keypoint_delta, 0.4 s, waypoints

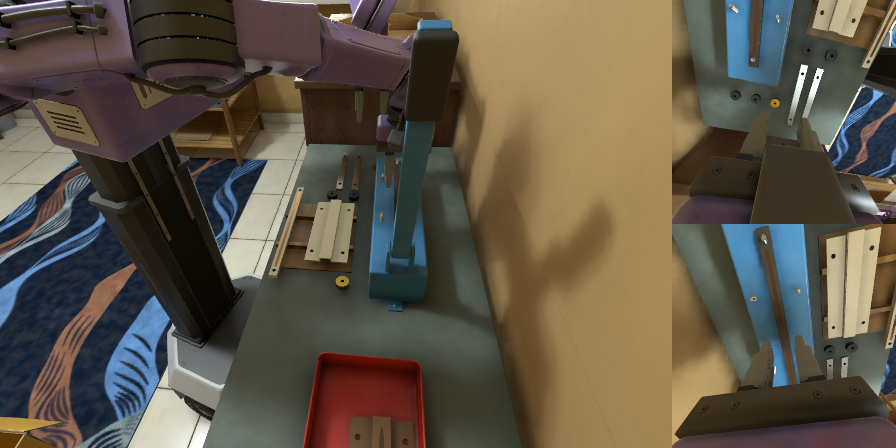R 108 399 561, 0 100 0, -99 0 12, 31. L 66 358 758, 0 100 0, -99 0 11, 42. Base. Camera 524, -3 67 74, 100 4 0

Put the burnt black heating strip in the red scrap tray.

R501538500501500499501500501 L500500500 B500500500
